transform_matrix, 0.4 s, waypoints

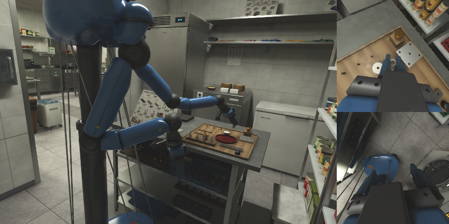R 269 -215 918, 15 0 -99, 8 -100 1, 94. L 795 257 973, 67 6 -74, 9 -100 0, 17. Base. Camera 74 -943 1383, 18 95 -26, 98 -18 5
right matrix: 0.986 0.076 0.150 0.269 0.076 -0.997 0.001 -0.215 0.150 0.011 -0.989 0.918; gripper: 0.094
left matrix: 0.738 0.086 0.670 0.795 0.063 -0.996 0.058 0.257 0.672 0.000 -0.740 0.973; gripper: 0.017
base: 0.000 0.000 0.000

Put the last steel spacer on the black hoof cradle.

right matrix: 0.986 0.076 0.150 0.269 0.076 -0.997 0.001 -0.215 0.150 0.010 -0.989 0.918
left matrix: 0.714 0.189 0.674 0.753 0.135 -0.982 0.132 0.329 0.687 -0.003 -0.727 1.096; gripper: 0.000
